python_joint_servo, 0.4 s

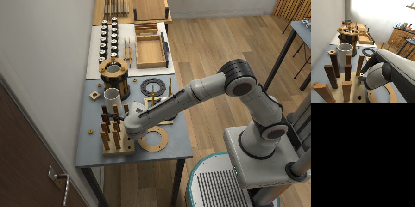R joints 0 32 97 -75 76 133, 669 -190 952, 34 -23 -91, -45 -89 6, 0, tips 21 52 176, 23 81 178, 9 62 98, -14 57 88, -30 57 79. Torso joints 529. Base. Camera 606 531 1950, -7 -63 -77, -99 11 0
arm.servo_j([0.005, 0.552, 1.694, -1.303, 1.323, 2.320])
arm.gripper.move(0.000)
arm.move_thumb(0.021, 0.052, 0.176)
arm.move_index(0.023, 0.081, 0.178)
arm.move_middle(0.009, 0.062, 0.098)
arm.move_ring(-0.014, 0.057, 0.088)
arm.move_little(-0.030, 0.057, 0.079)
torso.move(0.529)
base.move(0.000, 0.000, 0.000)

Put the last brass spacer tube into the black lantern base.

arm.servo_j([0.006, 0.530, 1.690, -1.300, 1.340, 2.291])
arm.move_thumb(0.022, 0.065, 0.172)
arm.move_index(0.025, 0.068, 0.174)
arm.move_middle(0.009, 0.062, 0.093)
arm.move_ring(-0.014, 0.058, 0.082)
arm.move_little(-0.030, 0.058, 0.074)
